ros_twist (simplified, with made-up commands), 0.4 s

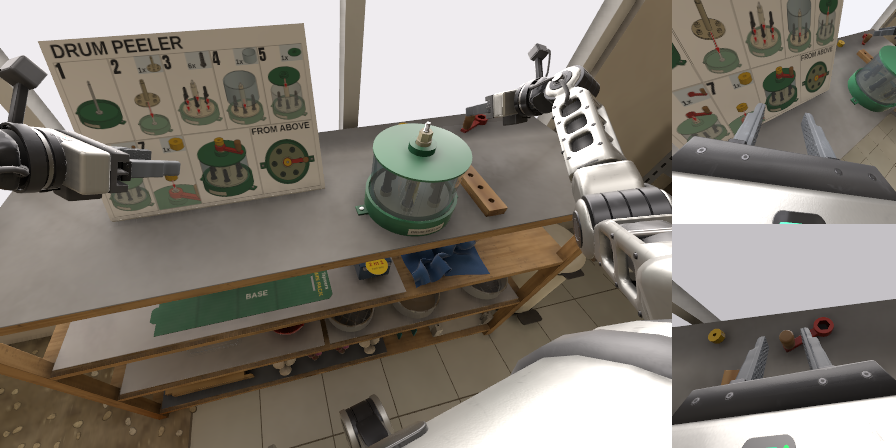R 591 -612 72, 83 -3 -56, -4 -100 0, 46. L 532 83 156, 52 -63 -57, -77 -64 0, 52. Base. Head -23 49. Camera 111 -30 415, 60 -25 -76, -39 -92 0

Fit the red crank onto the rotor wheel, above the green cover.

right_twist: {linear: {x: 0.049, y: -0.005, z: -0.077}, angular: {x: -0.02, y: 0.01, z: 0.00}}
right_gripper: {position: 0.046}
left_twist: {linear: {x: 0.000, y: 0.000, z: 0.000}, angular: {x: 0.00, y: 0.00, z: 0.00}}
left_gripper: {position: 0.052}
cmd_vel: {linear: {x: 0.000, y: 0.000}, angular: {z: 0.000}}
head: {pan: 0.00, tilt: 0.00}
